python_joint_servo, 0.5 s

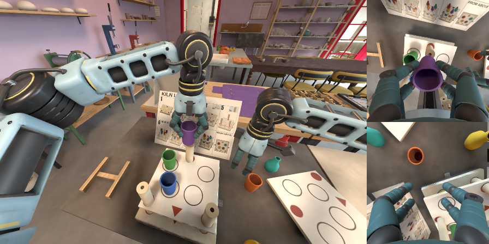R joints 106 54 -93 120 -77 93 96, 397 -172 184, 0 1 -100, -87 50 0, 55, tips 19 -35 130, 19 35 131, -19 35 131, -19 -35 130. L joints 112 18 -84 90 -69 103 -15, 423 16 286, 0 1 -100, 0 -100 -1, 29, tips 19 21 130, 19 -23 131, -19 -22 130, -19 22 130. Torso joints 621. Base. Camera 139 7 552, 77 7 -63, 9 -100 0
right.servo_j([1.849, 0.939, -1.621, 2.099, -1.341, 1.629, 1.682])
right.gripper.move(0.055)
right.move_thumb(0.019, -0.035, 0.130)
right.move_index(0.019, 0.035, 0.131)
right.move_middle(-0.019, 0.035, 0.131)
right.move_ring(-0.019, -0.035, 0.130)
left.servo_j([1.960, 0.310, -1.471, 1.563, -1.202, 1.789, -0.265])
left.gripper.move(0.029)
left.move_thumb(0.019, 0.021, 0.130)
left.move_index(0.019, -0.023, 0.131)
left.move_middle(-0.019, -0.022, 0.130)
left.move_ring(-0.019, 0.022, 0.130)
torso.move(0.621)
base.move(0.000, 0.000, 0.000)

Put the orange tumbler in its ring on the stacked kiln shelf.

right.servo_j([1.738, 1.213, -1.756, 2.164, -1.540, 1.514, 1.465])
right.move_index(0.019, 0.036, 0.131)
right.move_middle(-0.019, 0.036, 0.131)
right.move_ring(-0.019, -0.036, 0.131)
left.servo_j([1.891, 0.147, -1.557, 1.640, -1.252, 1.611, -0.074])
left.gripper.move(0.014)
left.move_thumb(0.019, 0.010, 0.126)
left.move_index(0.019, -0.003, 0.124)
left.move_middle(-0.019, -0.003, 0.123)
left.move_ring(-0.019, 0.003, 0.124)
